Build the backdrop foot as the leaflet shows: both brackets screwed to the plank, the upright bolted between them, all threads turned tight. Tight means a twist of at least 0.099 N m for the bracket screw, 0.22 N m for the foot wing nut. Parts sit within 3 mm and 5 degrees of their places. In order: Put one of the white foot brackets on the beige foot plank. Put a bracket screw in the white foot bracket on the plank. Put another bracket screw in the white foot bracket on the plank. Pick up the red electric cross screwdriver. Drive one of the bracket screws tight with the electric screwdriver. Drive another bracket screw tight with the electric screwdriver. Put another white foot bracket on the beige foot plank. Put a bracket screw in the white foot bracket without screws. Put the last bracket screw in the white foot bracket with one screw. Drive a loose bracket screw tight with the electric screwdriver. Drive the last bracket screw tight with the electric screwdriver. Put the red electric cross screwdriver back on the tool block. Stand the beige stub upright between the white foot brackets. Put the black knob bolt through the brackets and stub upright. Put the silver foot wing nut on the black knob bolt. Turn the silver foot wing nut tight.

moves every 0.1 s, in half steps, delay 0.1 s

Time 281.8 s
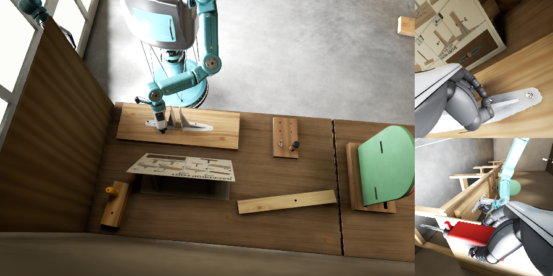C570 R339759441496572431600499493036t516519625i522569625m504570625e305730543 L445811375499598517472483595000t518464606i519445608m507455566e502762429

Lt499499499i500502499m500500501
Lt499501500i500499500
Lt499502500
Lt500503500i500497500
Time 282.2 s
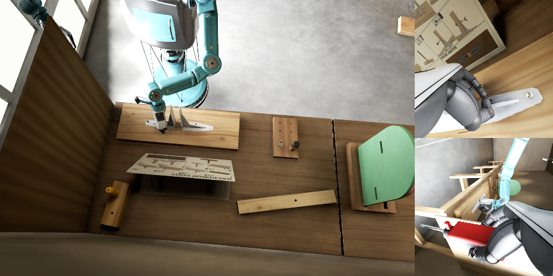C570 R339759441496572431600498493036t516519625i522569625m504570625e305730543 L445812375498598517473483595000t518464606i519445608m507456565e502763429

L501500501t500504501i500497500
Lt500505501i500496500
Lt499505502i499497500
L500500500t499504501
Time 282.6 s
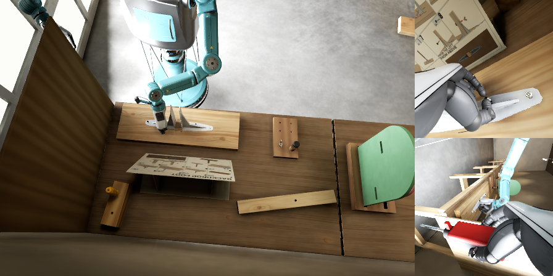C570 R339759441496572431600499493036t516519625i522569625m504571625e305730543 L445812376499598517473483595004t518467606i519442608m507455566e502763429

Lt499504501
hold
hold
L500498500t500501500
L499486501
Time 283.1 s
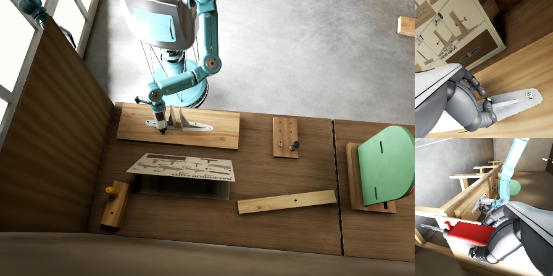C570 R339759441496572431600499493036t516519625i522569625m504571625e305730543 L445811376499598517473483595009t518471607i518440608m507455566e502762429

L497472503499500501500t500499500
L501462516490506501500t500497500i500499500m500501503
L507462532480514500500t500496500m500501505
L514472545476520499500m500500506
